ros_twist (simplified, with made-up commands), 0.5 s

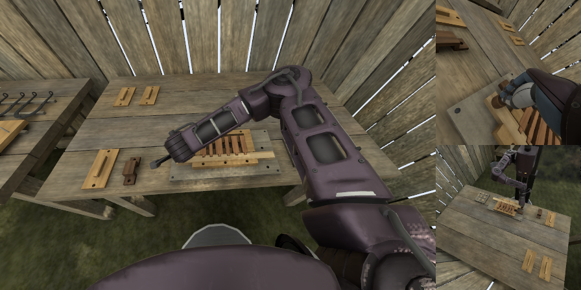R 414 113 75, 1 1 -100, 94 34 2, 0, tips 13 38 104, 20 42 105, 3 38 103, -8 34 49, -18 34 44. Base. Camera 119 -9 537, 58 -4 -81, -7 -100 0

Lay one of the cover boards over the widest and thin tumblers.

twist: {linear: {x: 0.002, y: 0.000, z: 0.072}, angular: {x: 0.00, y: 0.00, z: 0.00}}
gripper: {position: 0.000}
thumb: {thumb_x: 0.001, thumb_y: 0.007, thumb_z: -0.003}
index: {index_x: -0.001, index_y: -0.003, index_z: -0.001}
middle: {middle_x: 0.000, middle_y: -0.002, middle_z: -0.002}
ring: {ring_x: 0.000, ring_y: 0.002, ring_z: -0.002}
little: {little_x: -0.001, little_y: 0.002, little_z: -0.002}
cmd_vel: {linear: {x: 0.000, y: 0.000}, angular: {z: 0.000}}
